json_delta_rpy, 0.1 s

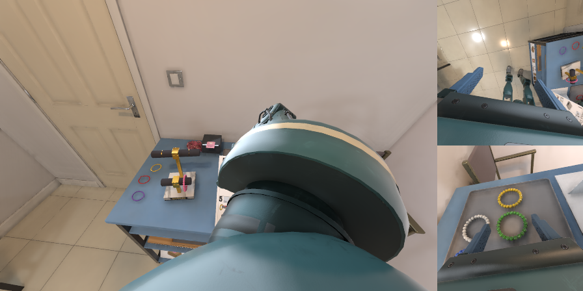R 129 -680 40, -69 -43 -58, -53 85 0, 88. L 527 218 500, 0 0 -100, 0 -100 0, 110. Base. Head -59 40. Camera 73 -73 644, 39 -66 -64, -86 -51 0

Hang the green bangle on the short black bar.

{"right": {"position": {"x": -3.4, "y": -2.0, "z": -4.0}, "grip": 0.76}}
